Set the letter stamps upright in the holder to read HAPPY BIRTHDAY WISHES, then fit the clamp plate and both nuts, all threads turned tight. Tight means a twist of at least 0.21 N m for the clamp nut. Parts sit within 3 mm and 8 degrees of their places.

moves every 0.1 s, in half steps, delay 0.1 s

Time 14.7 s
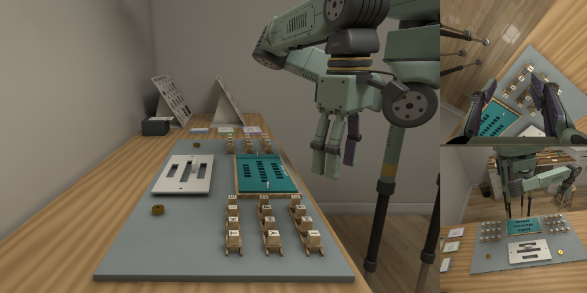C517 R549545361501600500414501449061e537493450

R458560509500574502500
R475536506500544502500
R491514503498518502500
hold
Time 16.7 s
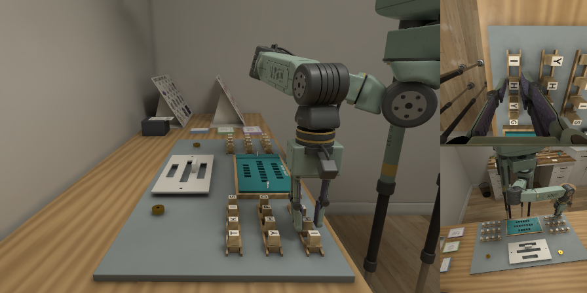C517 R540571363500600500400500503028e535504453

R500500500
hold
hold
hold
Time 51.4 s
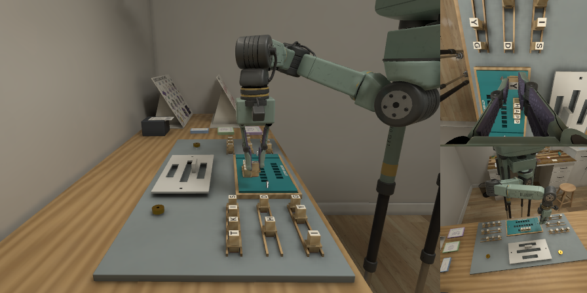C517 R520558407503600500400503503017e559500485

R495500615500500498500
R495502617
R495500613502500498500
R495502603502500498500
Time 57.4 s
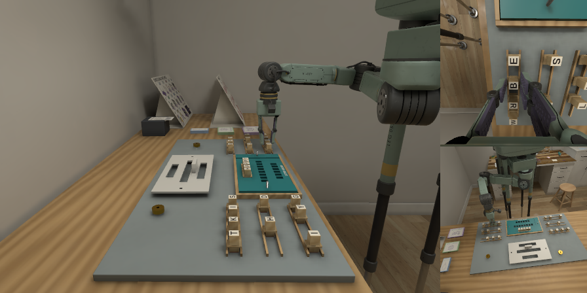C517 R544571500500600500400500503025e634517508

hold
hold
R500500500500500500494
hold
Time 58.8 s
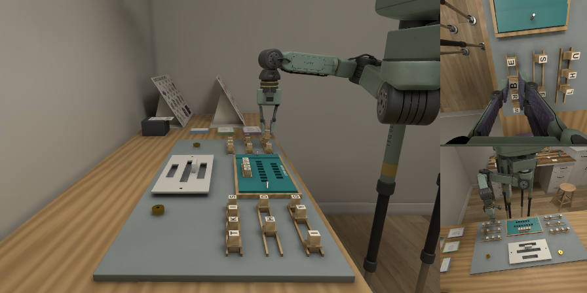C517 R543560495500600500402500520017e632510507

R484494404498608500500
R482500402498612500500
R482500404498608500500
R483500406496606499500e453466492
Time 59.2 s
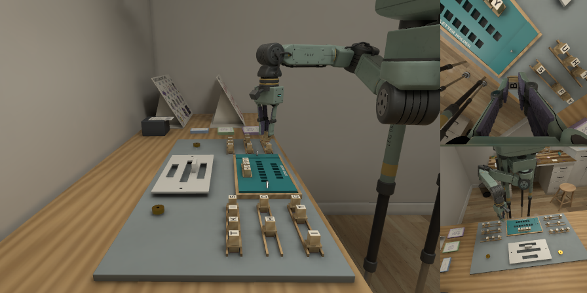C517 R540557476500600501440500580017e625499505

R485500410496602501500e450480494
R483500410496602501500e445496499
R485500410498602500500e440488494
R484500412498602500500e435492491
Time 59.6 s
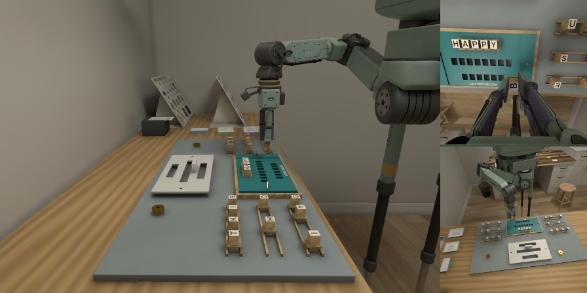C517 R536557457500600499510501600017e614493504

R484500412498602502500e431498490
R484500412498600502500e427498488
R484500412498600502500e420500482
R484502414500598502500e411520485
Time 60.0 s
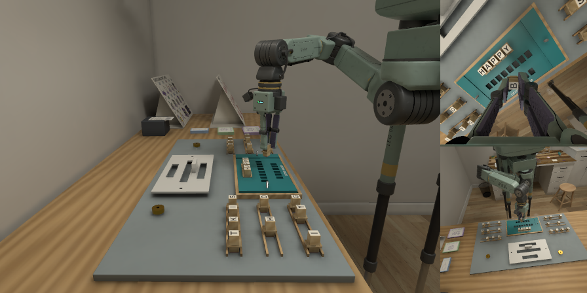C517 R533557439498600499573502568017e600492502

R483502418500594502500e410524481
R486508429498584500500e424502471
R491526456498554500500
R497542479500526500500
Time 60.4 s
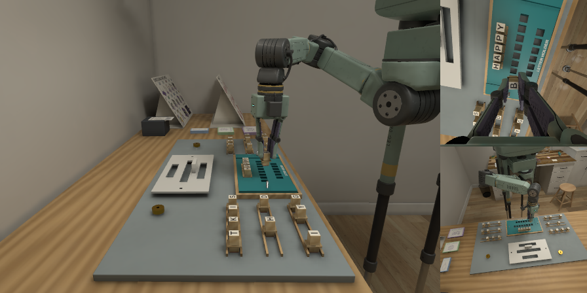C517 R530558422497600500600503509017e582493497

R501542494
R500528500
hold
hold
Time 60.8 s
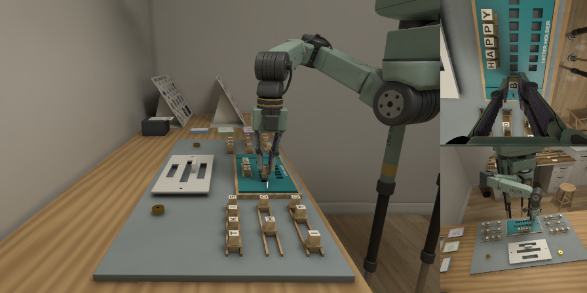C517 R529566419497600500600503497017e578494495

R500500500
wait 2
R500502502
R500506502
R500510502
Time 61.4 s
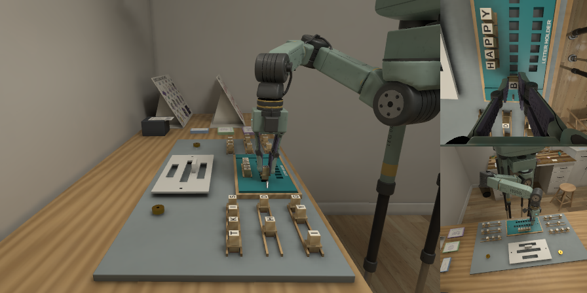C517 R529566419497600501600503497017e578494495

R500510500
R500510500
R500510500
R500512500
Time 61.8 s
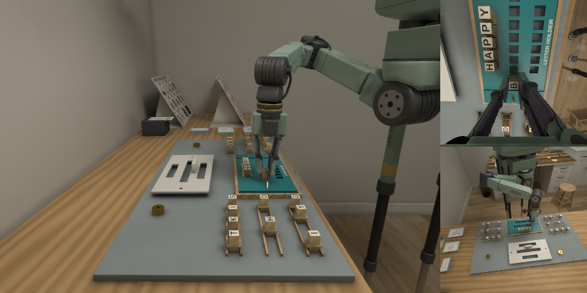C517 R529568419497600501600503498017e578495495

R500510500
R500508500
R500506500
R500504500
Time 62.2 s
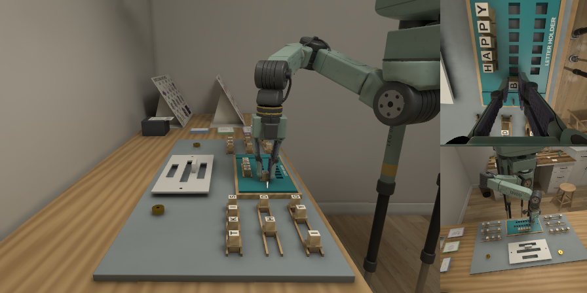C517 R529570419497600501600503498017e577495496

hold
hold
R500502500500500500511
hold
hold
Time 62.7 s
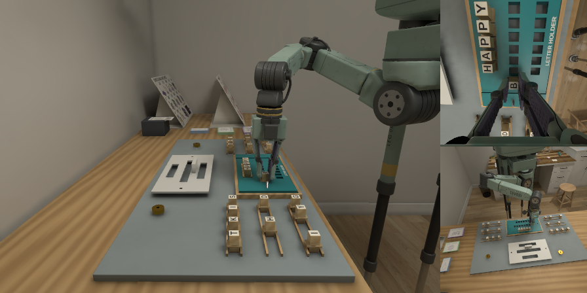C517 R529571419497600500600503498018e577496496

hold
R500496500
R500486500
R497476493
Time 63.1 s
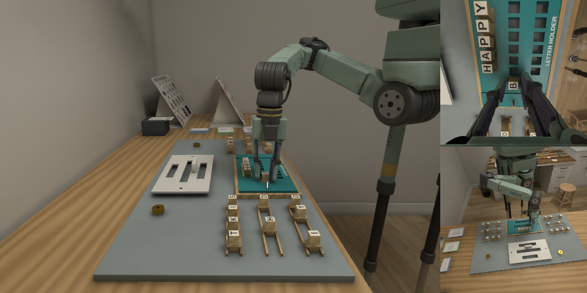C517 R529571419497600500600503498028e577496496

R488468476
R475470455
R463482433
R455492417498500498500e415498439
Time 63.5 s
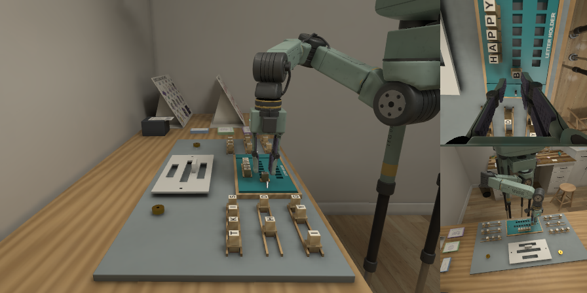C517 R527565415497600500600503497028e573493492

R452500409e412504431
R452500411498500498500e419504426
R450500409500500498500e424502422
R452500413
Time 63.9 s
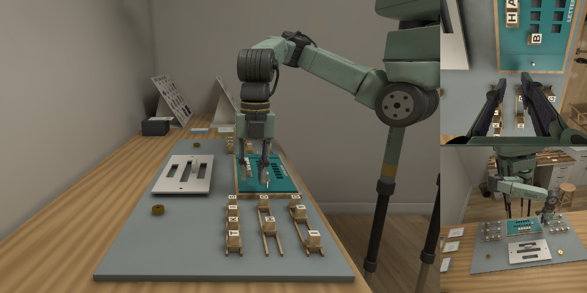C517 R517564397499600500600501498028e556492478

R453502415
R458502426
R470504448
R484506473
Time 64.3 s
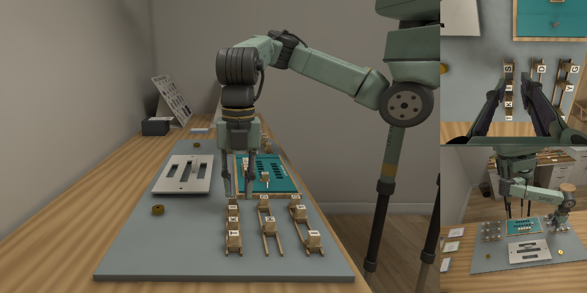C517 R507564379500600501600500497028e543493462

R494504489
hold
hold
R500508502
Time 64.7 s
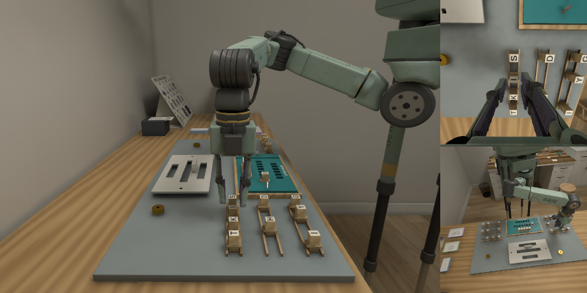C517 R505565376500600500600500497028e540494458

R500516502
R500526500
R500532500
R500524500
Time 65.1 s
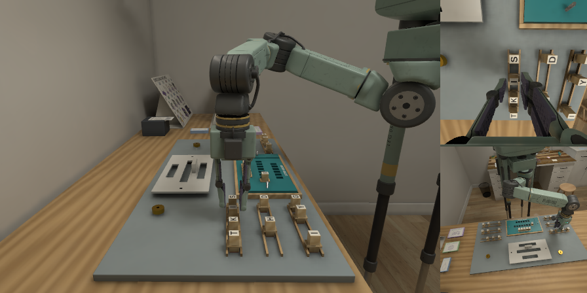C517 R505568376500600500600500497028e540495458

hold
hold
R500500500500500500485
hold
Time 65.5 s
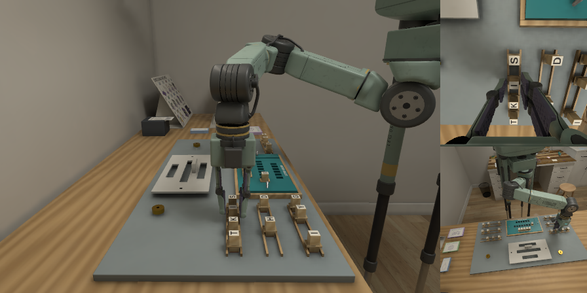C517 R505571376500600500600500497028e540497458

hold
hold
hold
hold
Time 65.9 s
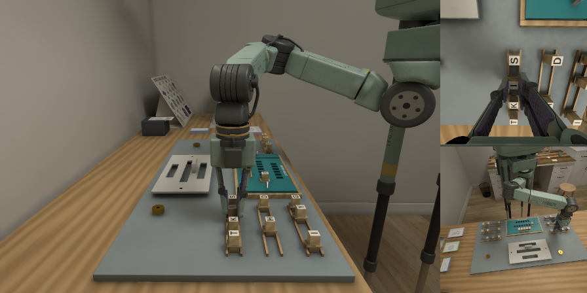C517 R505571376500600500600500497018e539497458

R500500500500500500494
hold
hold
hold
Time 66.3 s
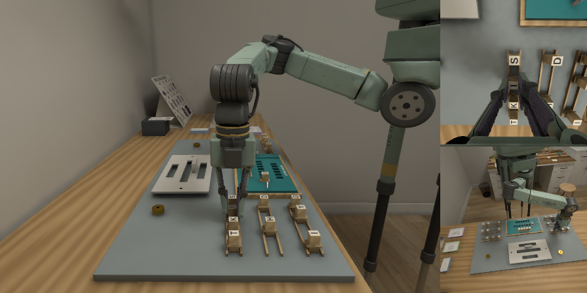C517 R505571376500600500600500497017e539497458

hold
R500490500
R502476500
R505450507
R509436518
R521442544e532482542
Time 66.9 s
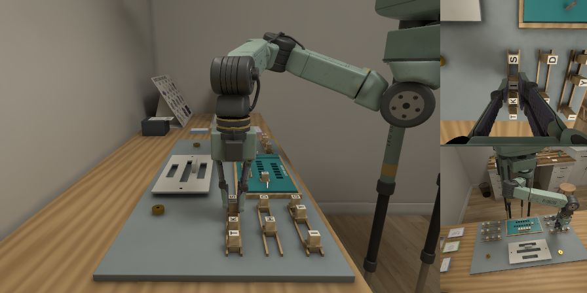C517 R506566376500600500600501497017e541494459

R533462568500500500500e537516571
R540482586500500502500e548526587
R544496590
R547500593502500502500
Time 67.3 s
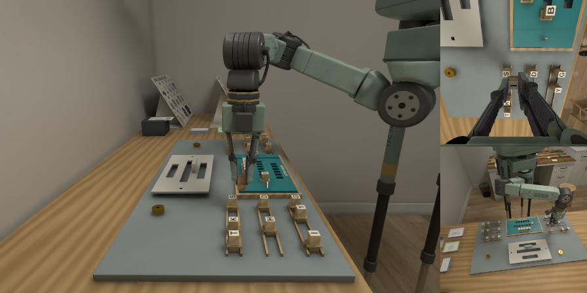C517 R512557389498600500600502497017e549494472

R547502595501500504500
R547502597
R547502595500500502500e593518574
R543502584500500502500e587520561
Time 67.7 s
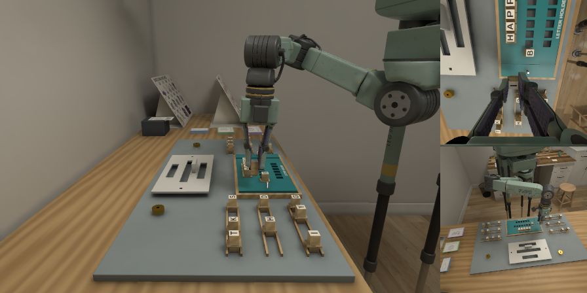C517 R521557408495600500600505497017e566495489

R538508575e581520550
R524524551502500500500e552518531
R512540524e520522515
R503542507
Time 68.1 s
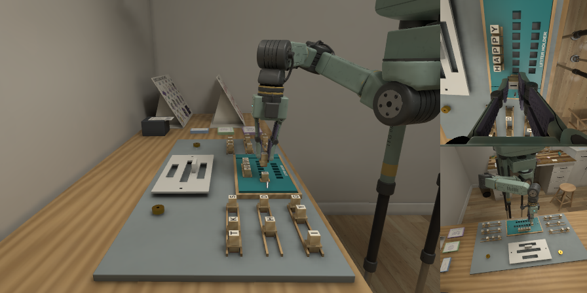C517 R529559424493600499600507497017e583499499

R502532502
R500518500
hold
hold
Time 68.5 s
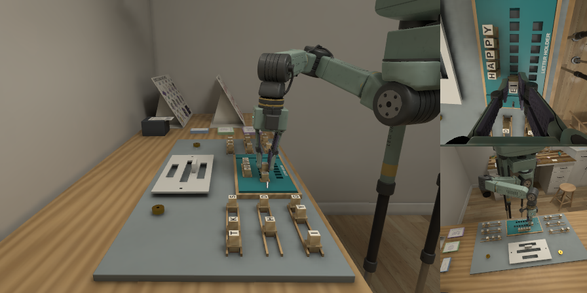C517 R530566425494600500600506498017e583502500

hold
hold
R500504500
R500508500
R500510500
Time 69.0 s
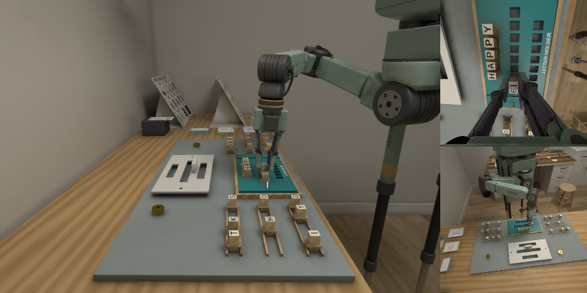C517 R530567424494600500600506498017e582502500

R500510500
R500510500
R500510500
R500510500
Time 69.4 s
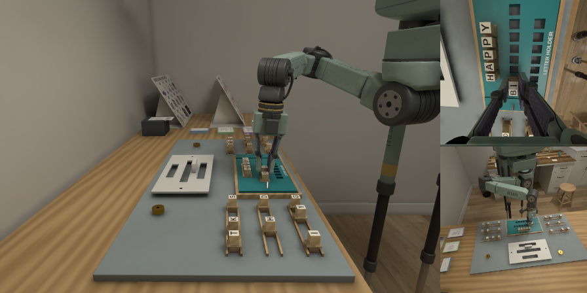C517 R530569424494600500600506498017e582503500

R500510500
R500508500
R500506500
hold
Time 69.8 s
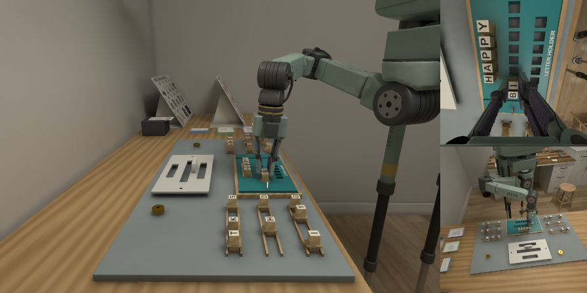C517 R530571424494600500600506498017e582504501

hold
R500502500500500500511
hold
R500500500
hold
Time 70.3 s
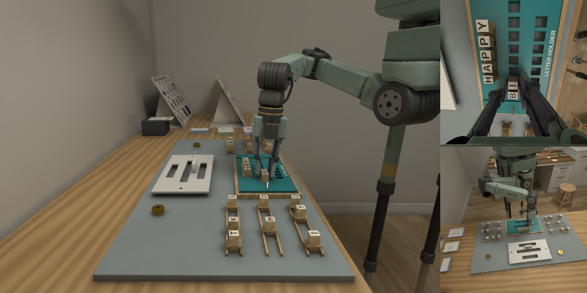C517 R530571424494600500600506498027e582504501

hold
hold
R500494500
R500486502
R502474514
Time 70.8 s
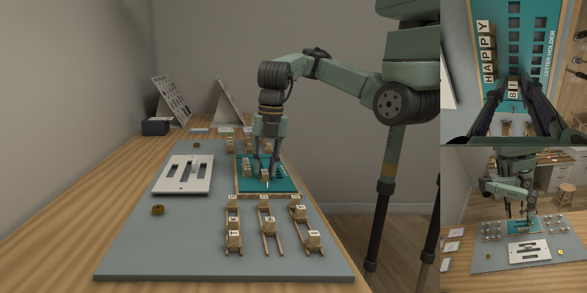C517 R530570424494600500600506498028e582504501

R506466536
R512470563
R516486588
R517496604500500498500
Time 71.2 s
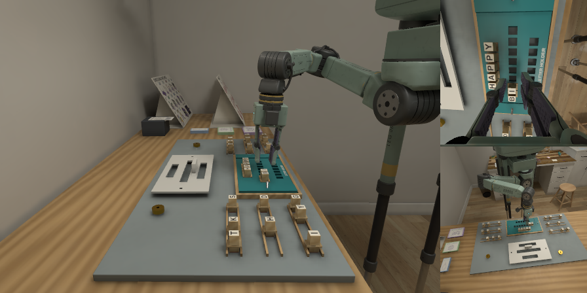C517 R531564434493600500600507498028e590503503

R518500609501500496500e591528523
R518500610501500496500e586528517
R517502606501500496500e577524511
R518502609501502496500
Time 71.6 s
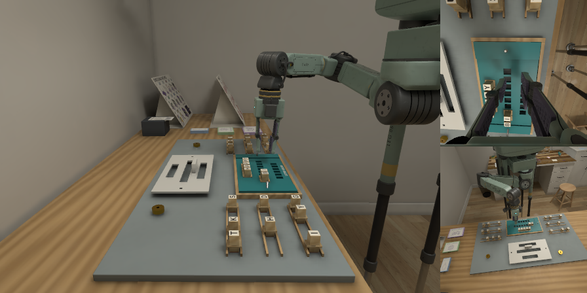C517 R535564456495600500600505498028e609508508

R519500607501500494500
R518500609
R516500608501500496500
R518500609
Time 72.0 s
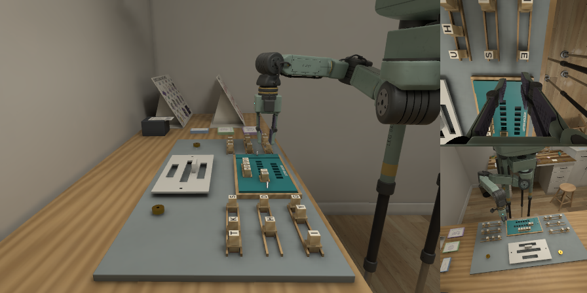C517 R539564479498600499600502498028e624511509

R518500609
R517500602502500498500
R515502602e523510498
R512504583e516512499
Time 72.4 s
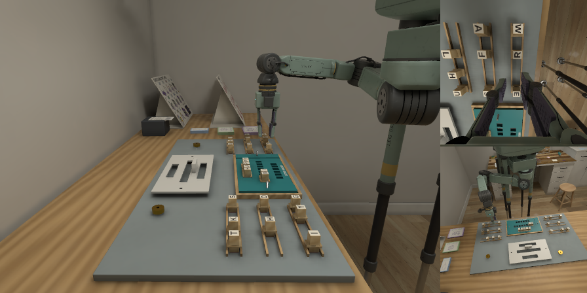C517 R543564501500600499600500497028e632513508

R509506554e508510499
R504504525
hold
hold
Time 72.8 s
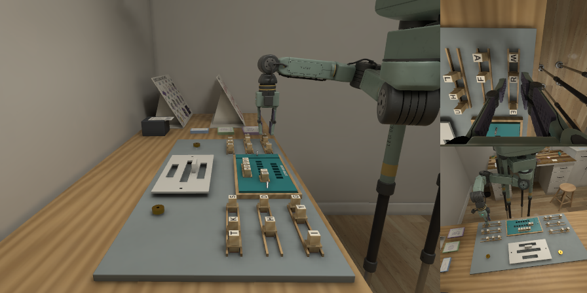C517 R544565511500600499600500497028e634515508

hold
R500508500
R500516500
R500528500
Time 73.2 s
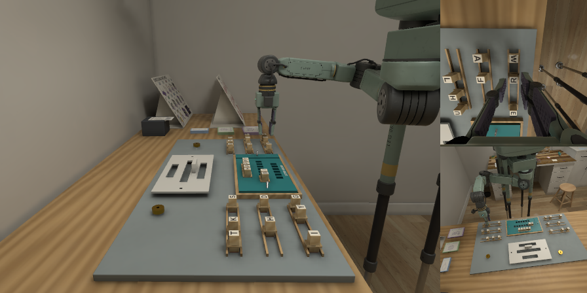C517 R544566511500600500600500497028e634515508

R498532500
R500524500
R500510500
hold
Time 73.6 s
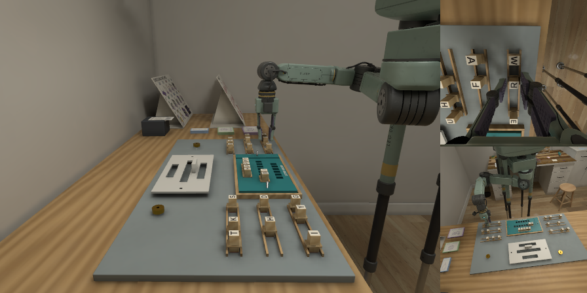C517 R544571511500600500600500497028e634518508

hold
R500500500500500500486
hold
hold
hold
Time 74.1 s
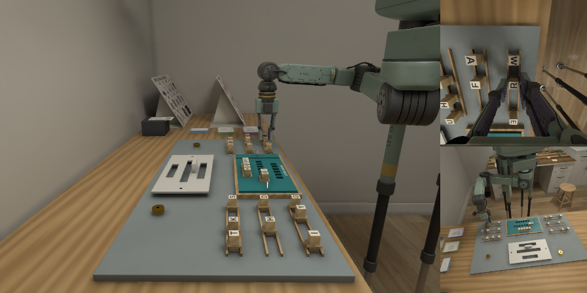C517 R544571511500600500600500497020e634518508

hold
R500500500500500500494
hold
hold
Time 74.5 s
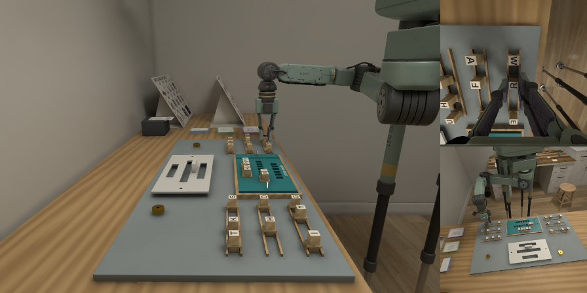C517 R544571511500600500600500497017e634518508

R500490500
R498476498
R497452491
R497436479
